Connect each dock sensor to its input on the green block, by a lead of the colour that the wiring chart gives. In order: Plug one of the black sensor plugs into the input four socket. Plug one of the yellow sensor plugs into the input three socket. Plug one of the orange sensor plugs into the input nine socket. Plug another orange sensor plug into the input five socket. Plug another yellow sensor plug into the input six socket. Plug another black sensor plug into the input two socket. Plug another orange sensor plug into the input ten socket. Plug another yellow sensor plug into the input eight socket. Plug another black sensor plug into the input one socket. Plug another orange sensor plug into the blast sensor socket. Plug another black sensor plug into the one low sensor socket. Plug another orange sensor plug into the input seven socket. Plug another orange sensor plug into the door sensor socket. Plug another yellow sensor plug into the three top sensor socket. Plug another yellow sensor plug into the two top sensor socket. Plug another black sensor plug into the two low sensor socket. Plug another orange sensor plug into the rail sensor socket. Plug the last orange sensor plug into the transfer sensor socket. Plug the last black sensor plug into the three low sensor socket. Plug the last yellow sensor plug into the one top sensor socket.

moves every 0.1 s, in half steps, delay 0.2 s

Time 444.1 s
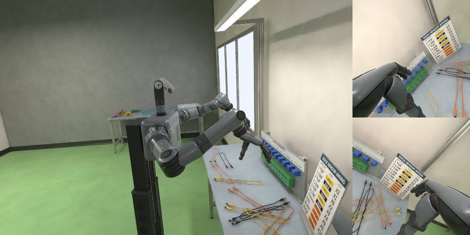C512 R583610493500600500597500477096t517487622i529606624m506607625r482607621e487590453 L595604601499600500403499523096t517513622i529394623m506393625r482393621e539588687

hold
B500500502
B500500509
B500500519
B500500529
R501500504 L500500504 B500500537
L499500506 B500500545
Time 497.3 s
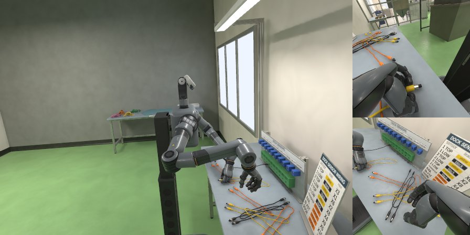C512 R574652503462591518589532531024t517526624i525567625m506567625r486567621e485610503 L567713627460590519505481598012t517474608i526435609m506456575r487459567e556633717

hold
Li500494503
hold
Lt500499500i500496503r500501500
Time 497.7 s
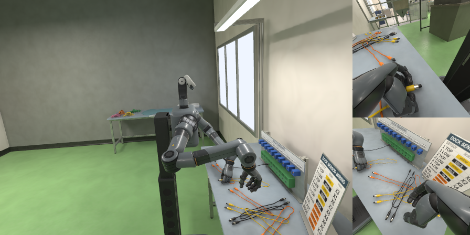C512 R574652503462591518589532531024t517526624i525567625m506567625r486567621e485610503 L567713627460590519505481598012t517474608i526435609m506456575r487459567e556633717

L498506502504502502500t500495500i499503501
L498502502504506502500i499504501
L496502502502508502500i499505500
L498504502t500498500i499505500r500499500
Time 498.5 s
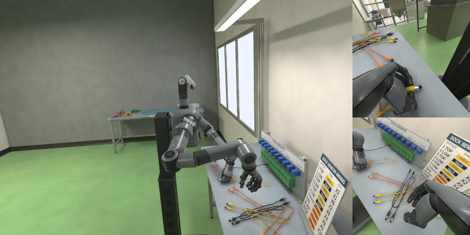C512 R574652503462591518589532531024t517526624i525567625m506567625r486567621e485610503 L567713627460589521509481598003t517468608i525442609m506456575r487460567e557633716

Lt502489495i499510494m500500497r500500497
Lt502487495i499512494m500500497r500500497
L500482500502500500500m500500497r500500497
L500456500502498500500m500500497r500500497
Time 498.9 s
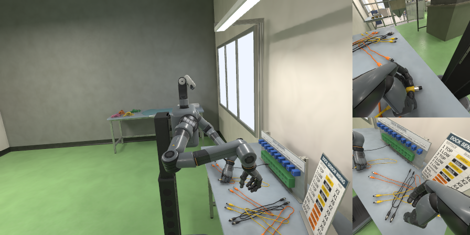C512 R574652503462591518589532531024t517526624i525567625m506567625r486567621e485610503 L567713627460589522509481598001t517468607i525444608m506456573r487459565e557633716

L506428496504488504500t502490496i499510495m500500497r500500497
L512408492506474512500t502494498i499506497m500500497r500500497
L518398487507460520500m500500497
L523398483507450528500t503492497i500507496m500500497r500499497e511472520
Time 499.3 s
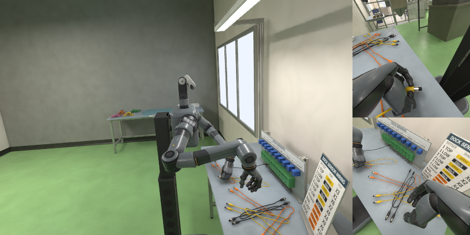C512 R574652503461591518589532531024t517526624i525567625m506567625r486567621e485610503 L567704627458588522506479598000t516467607i525444609m506456569r487459561e558631719

L529396481505446532500t503491496i499509495m500500497
L533394481503446536500t503490495i499510494
L535392481497448538500t503488494i499511493m500499498r500499499
L537388483493448540500
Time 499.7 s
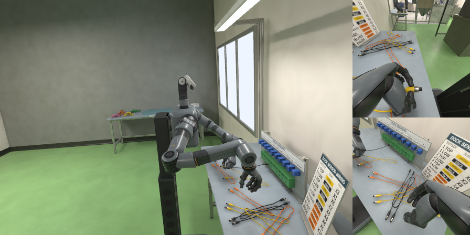C512 R574652503462591518589532531024t517526624i525567625m506567625r486567621e485611503 L572681623438578507476472593000t516467608i525444609m506456565r487459558e560625723

L536384487492452542500r500499499
L536380491488454542500
L536378495484458543500
L534376499482464541500
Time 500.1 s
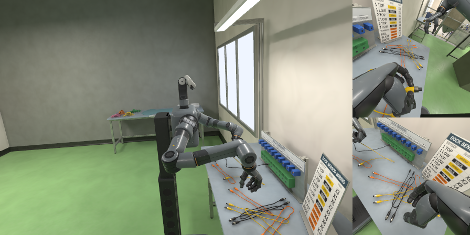C512 R574652503462591518589532531024t517526624i525567625m506567625r486567621e485611503 L579656618421557478452464580000t515467607i525444609m506455564r486458557e560620727

L528374503481470537500
L522372505481474533500e493472520
L516372509481478529500t504487494i499512492
L512370512483484525500
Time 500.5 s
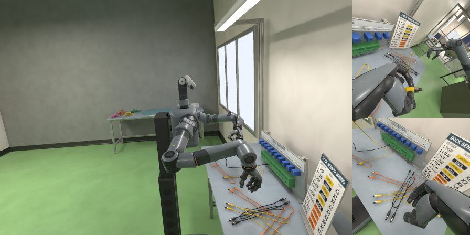C512 R574652503461591518589532531024t517526624i525567625m506567625r486567621e485611503 L586628617418528450442457570000t515467607i525445609m506455564r486457556e558616731

L508370510485488523500
L506370510485490519500
L504368508486492513500
L500366508488494510500e520462499
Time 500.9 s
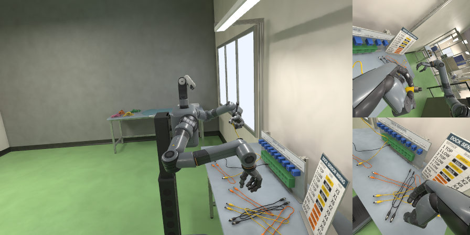C512 R574652503462591518589532531024t517526624i525567625m506567625r486567621e485610503 L589599618423507437441454567000t515467607i525445609m506455564r486457556e558609734

L500376506490496506500e524460495
L500392504492496502500e522462495
L500410502
L502426502496498500500
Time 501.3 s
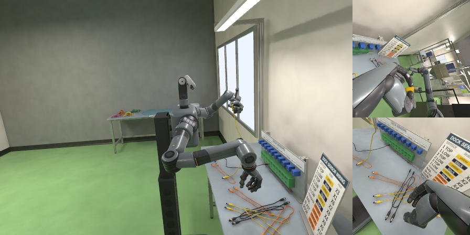C512 R574652503462591518589532531024t517526624i525567625m506567625r486567621e485610503 L590570620426496433441455567000t515467607i525444609m506455564r486457556e561601735

L502434502496496498500
L502436502496496498500i499512493
L500438500496496498500t503491496i499509495
L500438500498496496500t503494498i499506497
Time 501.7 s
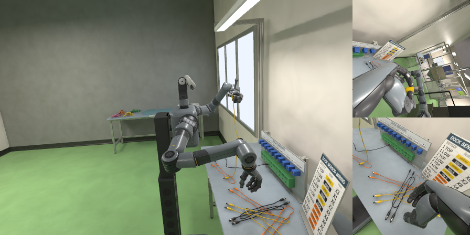C512 R574652503462591518589532531024t517526624i525567625m506567625r486567621e485610503 L591553620428494431439457567000t515466607i525445609m506455564r486457556e566595733

L498438500498496496500
L498436500498496496500
L498436500498494496500
L496438500498494496500e508460494
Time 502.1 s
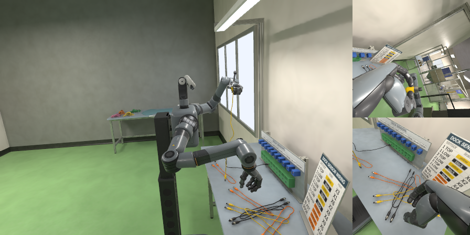C512 R574652503462591518589532531024t517526624i525567625m506567625r486567621e485610503 L591539620430494429437460566001t515467608i525444609m506455564r486457556e569588731

L494458500e502470498
L498482500
L500496500498500500500
hold
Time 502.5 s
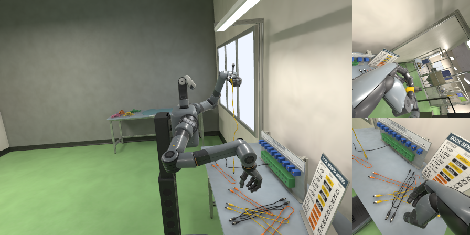C512 R574652503462591518589532531024t517526624i525567625m506567625r486567621e485610503 L590527620432496427433462564001t515467608i525444609m506455564r486457556e571581729

hold
hold
hold
L498500500
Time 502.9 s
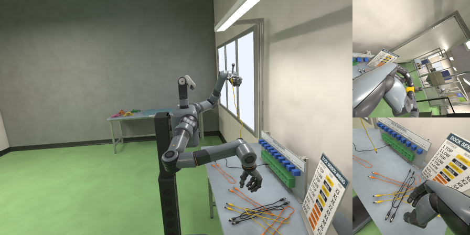C512 R574652503461591518589532531024t517526624i525567625m506567625r486567621e485610503 L591527620432495427433463565001t515467608i525444609m506455564r486457556e571581729

hold
hold
hold
hold
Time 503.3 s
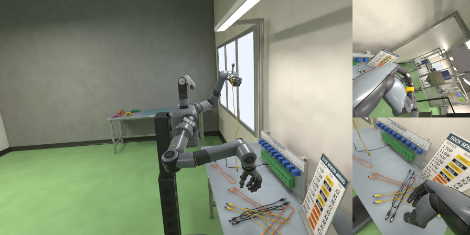C512 R574652503462591518589532531024t517526624i525567625m506567625r486567621e485610503 L590527620432495427433463565001t515467608i525444609m506455564r486457556e571581729

hold
hold
hold
hold
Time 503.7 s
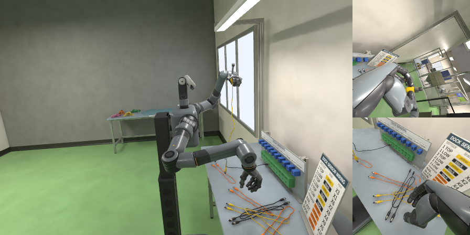C512 R574652503462591518589532531024t517526624i525567625m506567625r486567621e485610503 L590527620432495427433463565001t515467608i525444609m506455564r486457556e571581729

hold
hold
hold
hold
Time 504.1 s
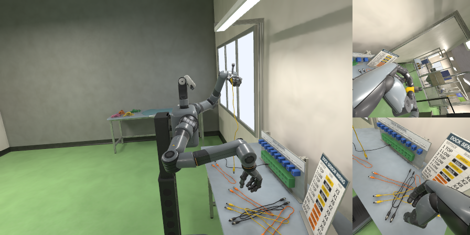C512 R574652503462591518589532531024t517526624i525567625m506567625r486567621e485610503 L590527620432495427433463565001t515467608i525444609m506455564r486457556e571581729

hold
hold
hold
hold
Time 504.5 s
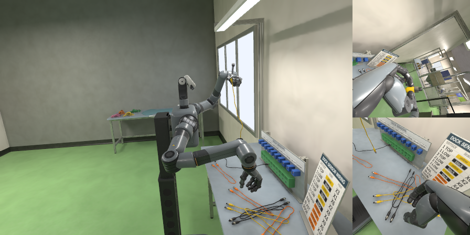C512 R574652503462591518589532531024t517526624i525567625m506567625r486567621e485610503 L590527620432495427433463565001t515467608i525444609m506455564r486457556e571581729

hold
hold
hold
hold
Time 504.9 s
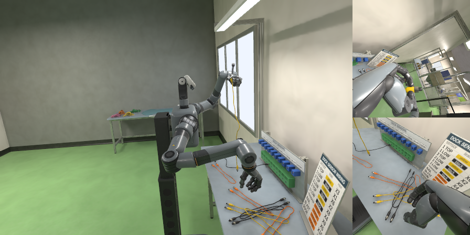C512 R574652503462591518589532531024t517526624i525567625m506567625r486567621e485610503 L590527620432495427433463565001t515467608i525444609m506455564r486457556e571581729

hold
hold
hold
hold
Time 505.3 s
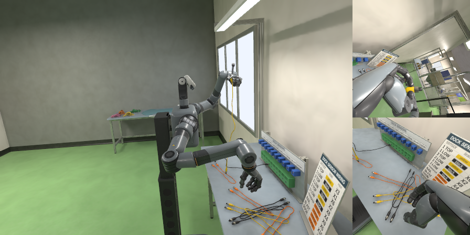C512 R574652503462591518589532531024t517526624i525567625m506567625r486567621e485610503 L590527620432495427433463565001t515467608i525444609m506455564r486457556e571581729

hold
hold
hold
hold
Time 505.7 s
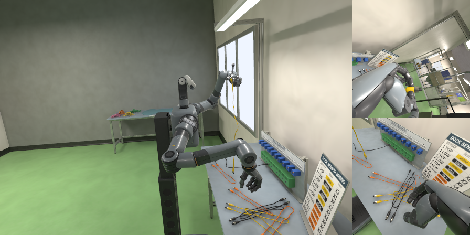C512 R574652503462591518589532531024t517526624i525567625m506567625r486567621e485610503 L590527620432495427433463565001t515467608i525444609m506455564r486457556e571581729

hold
hold
hold
hold
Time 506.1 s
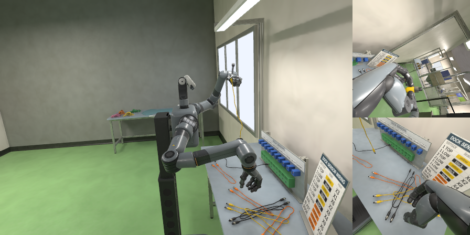C512 R574652503462591518589532531024t517526624i525567625m506567625r486567621e485610503 L590527620432495427433463565001t515467608i525444609m506455564r486457556e571581729

hold
hold
hold
hold
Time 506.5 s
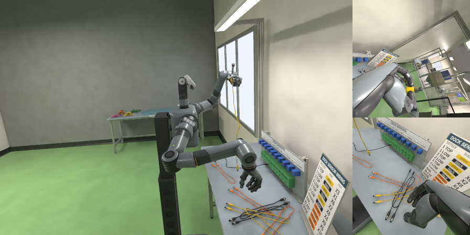C512 R574652503462591518589532531024t517526624i525567625m506567625r486567621e485610503 L590527620432495427433463565001t515467608i525444609m506455564r486457556e571581729

hold
hold
hold
hold
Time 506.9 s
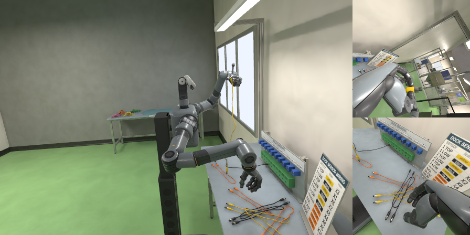C512 R574652503462591518589532531024t517526624i525567625m506567625r486567621e485610503 L590527620432495427433463565001t515467608i525444609m506455564r486457556e571581729

hold
hold
hold
hold
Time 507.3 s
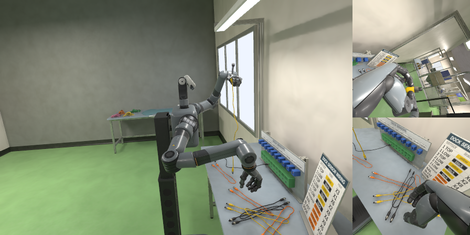C512 R574652503462591518589532531024t517526624i525567625m506567625r486567621e485610503 L590527620432495427433463565001t515467608i525444609m506455564r486457556e571581729

Lt501494497
hold
hold
hold
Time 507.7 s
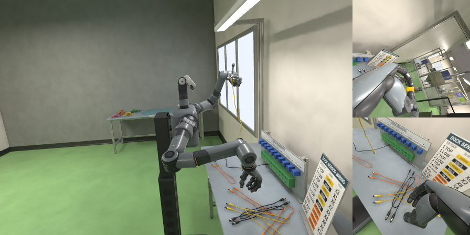C512 R574652503462591518589532531024t517526624i525567625m506567625r486567621e485610503 L590527620432495427433463565001t515467608i525444609m506455564r486457556e571581729

hold
hold
hold
hold
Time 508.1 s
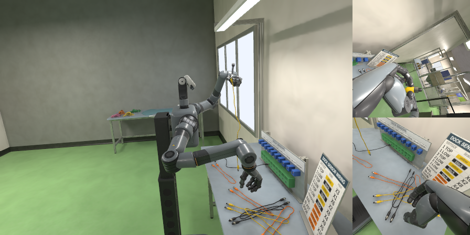C512 R574652503462591518589532531024t517526624i525567625m506567625r486567621e485610503 L590527620432495427433463565001t515467607i525444609m506455564r486457556e571581729

hold
hold
hold
hold
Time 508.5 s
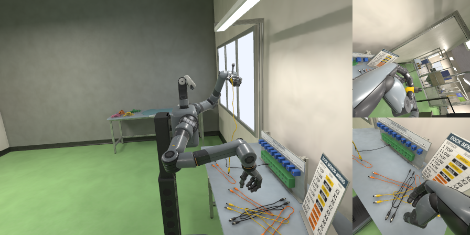C512 R574652503462591518589532531024t517526624i525567625m506567625r486567621e485610503 L590527620432495427433463565001t515467607i525444609m506455564r486457556e571581729

hold
hold
hold
hold
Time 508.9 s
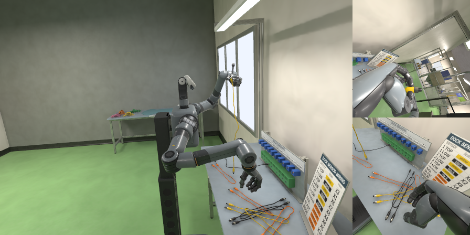C512 R574652503462591518589532531024t517526624i525567625m506567625r486567621e485610503 L590527620432495427433463565000t514467607i525444609m506455564r486457556e571581729

hold
hold
hold
hold
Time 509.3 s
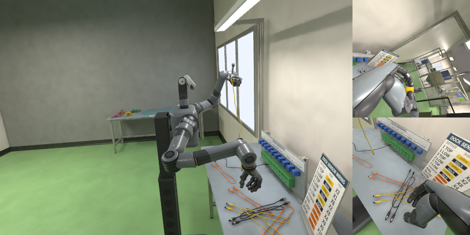C512 R574652503462591518589532531024t517526624i525567625m506567625r486567621e485610503 L590527620432495427433463565000t514467607i525444609m506455564r486457556e571581729

hold
hold
hold
hold
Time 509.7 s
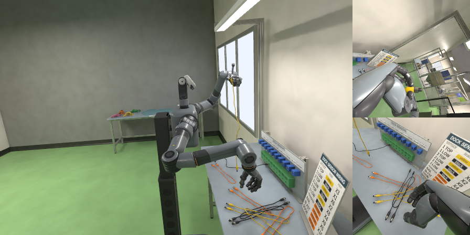C512 R574652503462591518589532531024t517526624i525567625m506567625r486567621e485610503 L590527620432495427433463565000t514467607i525444609m506455564r486457556e571581729

hold
hold
hold
hold
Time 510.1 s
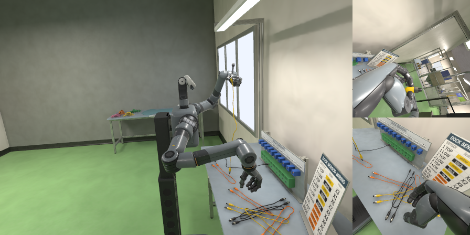C512 R574652503462591518589532531024t517526624i525567625m506567625r486567621e485610503 L590527620432495427433463565001t514467607i525444609m506455564r486457556e571581729

hold
hold
hold
hold
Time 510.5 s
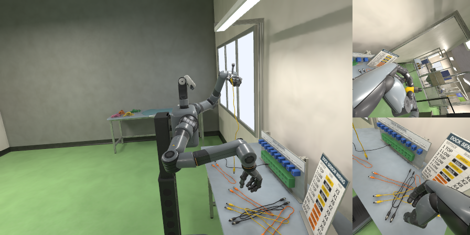C512 R574652503462591518589532531024t517526624i525567625m506567625r486567621e485610503 L590527620432495427433463565001t514467607i525444609m506455564r486457556e571581729

hold
hold
hold
hold
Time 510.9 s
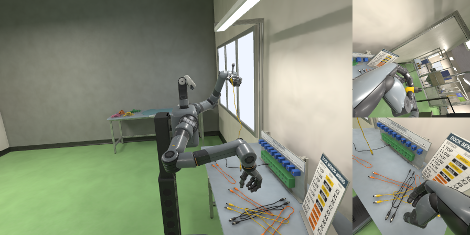C512 R574652503462591518589532531024t517526624i525567625m506567625r486567621e485610503 L590527620432495427433463565001t514467607i525444609m506455564r486457556e571581729

hold
hold
hold
hold
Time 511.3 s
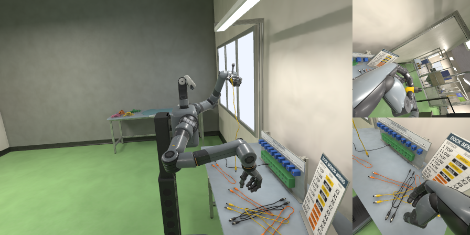C512 R574652503462591518589532531024t517526624i525567625m506567625r486567621e485610503 L590527620432495427433463565001t514467607i525444609m506455564r486457556e571581729

hold
hold
hold
hold
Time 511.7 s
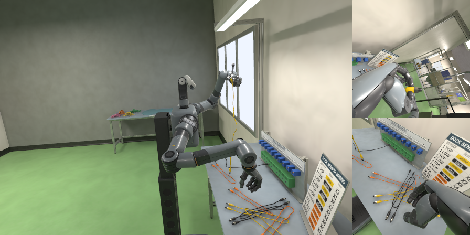C512 R574652503462591518589532531024t517526624i525567625m506567625r486567621e485610503 L590527620432495427433463565001t514467607i525444609m506455564r486457556e571581729

hold
hold
hold
hold
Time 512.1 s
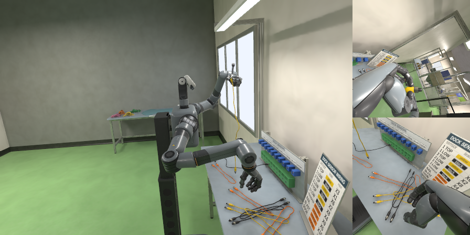C512 R574652503462591518589532531024t517526624i525567625m506567625r486567621e485610503 L590527620432495427433463565001t514467607i525444609m506455564r486457556e571581729

L500500508500498500500
L503500518500496500500
L503502530500494500500
L505502540500492500500
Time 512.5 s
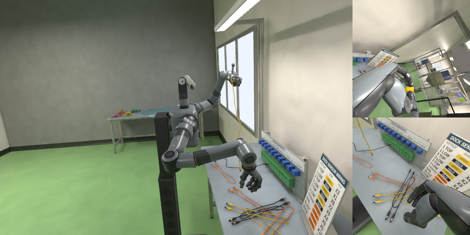C512 R574652503462591518589532531024t517526624i525567625m506567625r486567621e485610503 L590527620432495426433463564001t514467607i525444609m506455564r486457556e570581730

L508502550500490500500
L508502558502490500500
Re502500500 L509504568502488500500t503493498i499507496e467522523
L511504576504484498500t503492497i499508495e465526521
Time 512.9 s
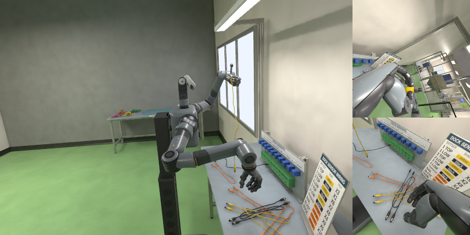C512 R574652503462591518589532531024t517526624i525567625m506567625r486567621e485610503 L592527629437495422429463560001t514467607i525444609m506455564r486457556e564582735

L513504588506482498500t503491496i499510494
L516504597508482498500t503489496
L516506607510482498500t504488495i499512493
L516506615510480498500t504487494i499513492
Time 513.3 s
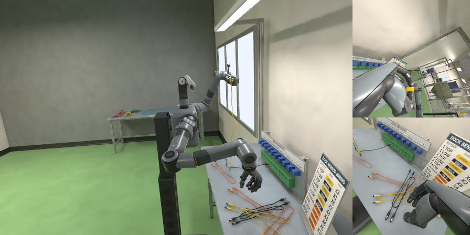C512 R574652503462591518589532531024t517526624i525567625m506567625r486567621e485611503 L595528645447498415422462550000t515467608i525445609m506455564r486457556e555587741

L519506625512478496500
L521508633514476493500
L521508643514472491500
L522508653512466492500
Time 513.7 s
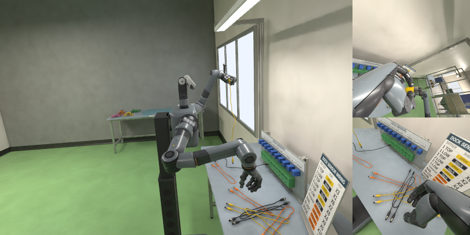C512 R574652503462591518589532531024t517526624i525567625m506567625r486567621e485611503 L599530670461505408415460534000t514466608i525445609m506455564r486457556e545590746

L522508651508464490500
L521508641506464488500
L521506631504464490500
L521506623500464492500
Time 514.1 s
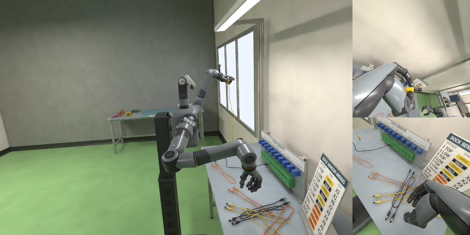C512 R574652503462591518589532531024t517526624i525567625m506567625r486567621e485611503 L604532701485514402407464509000t514466608i525445609m506455564r486457556e538593748

L518506611498464492500
L518506603498466492500e482508503
L516504593498468494500e484504503
L513504584498470496500e486502503
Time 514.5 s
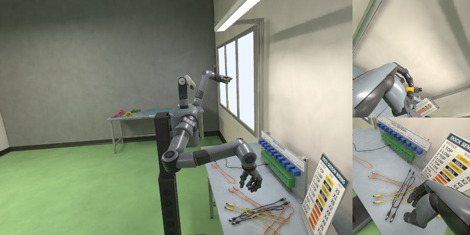C512 R574652503462591518589532531024t517526624i525567625m506567625r486567621e485611503 L609533728512515402406471484000t514466608i525445609m506455564r486457556e534595748

L513504572498474496500
L512502564498476496500
L510502554498480498500
L508502542500484500500
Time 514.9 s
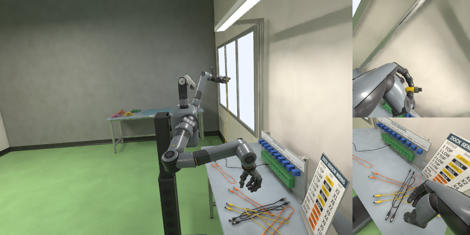C512 R574652503462591518589532531024t517526624i525567625m506567625r486567621e485611503 L613534747534513407410474464000t514466608i525445609m506455564r486457556e531595749

L505502532500488500500t504489495i499511493
L505506516500492500500t504493497i500508495
L507530480500498502500t504494498i500506496
L512556442502504506500t503494498
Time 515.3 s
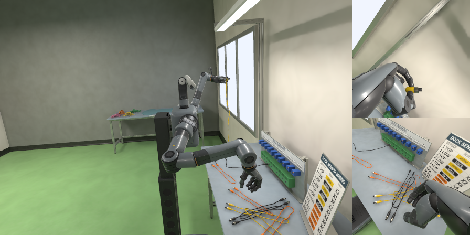C512 R574652503462591518589532531024t517526624i525567625m506567625r486567621e485611503 L615535757545512411415474454000t514466608i525445609m506455564r486457556e531595749

L513570413502506506500
L512568395502506504500t502492497i499508495
L512560383500506504500t502491496i499509494
L511552379t503490496i499510494e479550483
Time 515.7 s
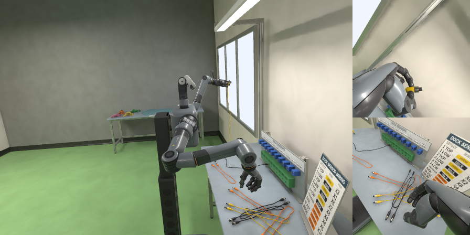C512 R574652503462591518589532531024t517526624i525567625m506567625r486567621e485611503 L617545747544514411416472454001t515467608i525445609m506455564r486457556e529605747

L513550379498504500500t503489495i499511493e479546483
L516554381498506502500t504488494i499512492
L520562387496506506500t503489495i499511493
L522570393494506508500t503490496i499510494
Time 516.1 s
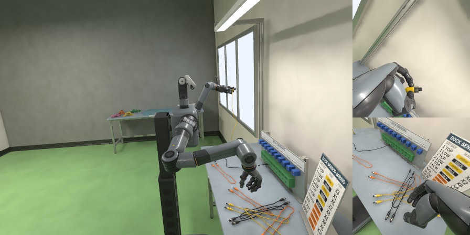C512 R574652503462591518589532531024t517526624i525567625m506567625r486567621e485610503 L620558721541515410415471456000t515467608i525445609m506455564r486457556e525618743

L524580401494504512500t503494498i500506496
L525588409495502514500
L523594417495500518500i499507496
L523600421497498520500t502492497i499508495
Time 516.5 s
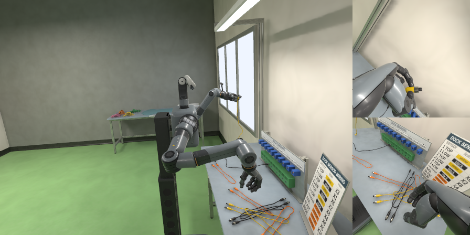C512 R574652503462591518589532531024t517526624i525567625m506567625r486567621e485611503 L624573697537514408415464461000t515467608i525445609m506455564r486457556e522624740

L521604425499496522500t502491496i499510494
L517608427501494522500t503489495
L513610431503490524500t503488495i499512493
L510610436505488526500t504487494i499513492
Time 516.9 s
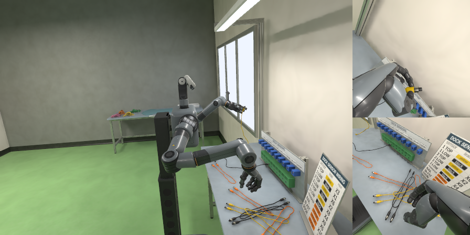C512 R574652503462591518589532531024t517526624i525567625m506567625r486567621e485611503 L629595679535517408422451461000t515467608i525445609m506455564r486457556e521626739

L506612442507484528500
L502618450509482530500
L498620458511478532500
L493622466513476536500
